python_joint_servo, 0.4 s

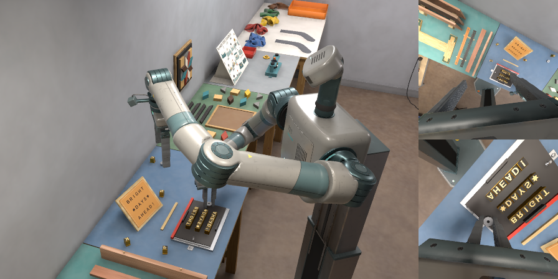R joints -8 45 -22 128 -143 97 128, 331 -332 35, 0 0 -100, 100 5 0, 25. L joints 107 1 -80 78 105 -103 80, 569 -103 544, 0 0 -100, 0 -100 0, 128. Torso joints 935. Base. Camera 729 989 1359, -23 -79 -57, -96 26 3
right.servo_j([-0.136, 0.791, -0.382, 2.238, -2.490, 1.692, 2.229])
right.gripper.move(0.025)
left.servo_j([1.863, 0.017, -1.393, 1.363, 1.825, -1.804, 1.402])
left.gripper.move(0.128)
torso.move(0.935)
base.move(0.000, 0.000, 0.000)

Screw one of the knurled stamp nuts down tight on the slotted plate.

right.servo_j([-0.133, 0.790, -0.382, 2.237, -2.488, 1.694, 2.228])
right.gripper.move(0.048)
left.servo_j([1.863, 0.018, -1.392, 1.365, 1.826, -1.804, 1.403])
